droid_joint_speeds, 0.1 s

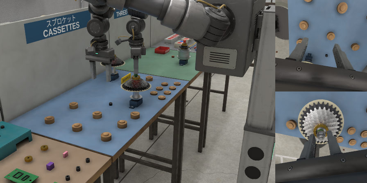R joints 104 -2 -109 97 -69 11 162, 467 8 180, 1 0 -100, 46 -89 0, 28. L joints 116 32 -124 111 -65 14 76, 499 253 217, 0 0 -100, 100 0 0, 60. Torso joints 824. Base. Camera -190 1253 648, 43 -82 -38, -89 -46 0

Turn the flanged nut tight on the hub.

[0.00, 0.00, 0.00, 0.00, 0.00, 0.00, 0.00, 0.67, 0.00, 0.00, 0.00, 0.00, 0.00, 0.00, 0.00, 0.45, 0.000, 0.000, 0.000, 0.00]
